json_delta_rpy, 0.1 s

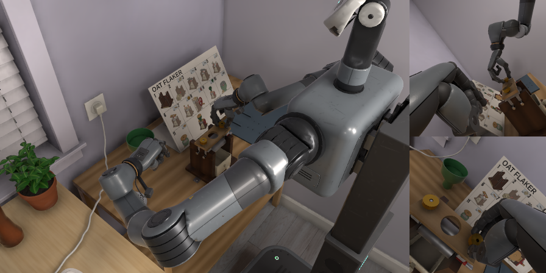R 463 -43 193, -1 1 -100, 98 21 -1, 18, tips 17 30 123, 25 64 124, 6 64 124, -14 43 57. L 459 241 245, 16 -65 -74, -18 72 -67, 0, tips 23 -44 80, 24 -48 124, 6 -44 75, -13 -40 67. Base. Camera -179 725 1090, 50 -52 -69, -72 -69 0

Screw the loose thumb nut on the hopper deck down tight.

{"right": {"position": {"x": -0.4, "y": -0.1, "z": -0.2}, "rotation": {"roll": -0.2, "pitch": 0.2, "yaw": -7.6}, "grip": 0.03, "thumb": {"thumb_x": -0.3, "thumb_y": -1.0, "thumb_z": 1.0}, "index": {"index_x": -0.1, "index_y": 0.9, "index_z": 0.8}, "middle": {"middle_x": 0.0, "middle_y": 1.2, "middle_z": 0.9}}}
